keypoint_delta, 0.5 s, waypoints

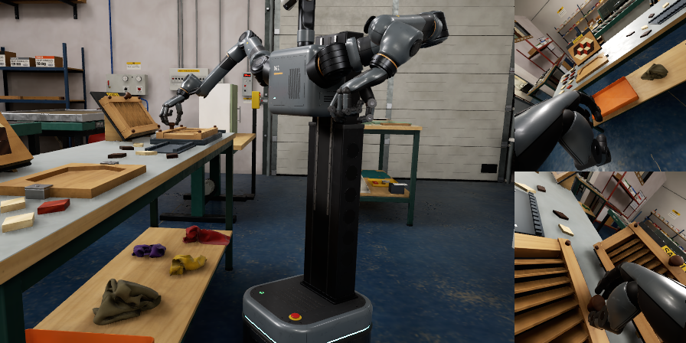R -408 116 2084, -3 100 0, -85 -2 -53, 32, tips 17 23 124, 26 71 124, 6 71 124, -13 40 66. L 228 56 1038, -1 100 0, 99 1 11, 12, tips 18 -27 107, 26 -66 109, 6 -44 75, -13 -40 67. Base. Camera 1051, 0 17 99, 100 -2 0

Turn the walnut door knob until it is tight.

R499501505455500512552500473t500499500i500500500m500500500r500500500 L500500500495500499504500500t500500500i500500500m500500500r500500500 B500500500
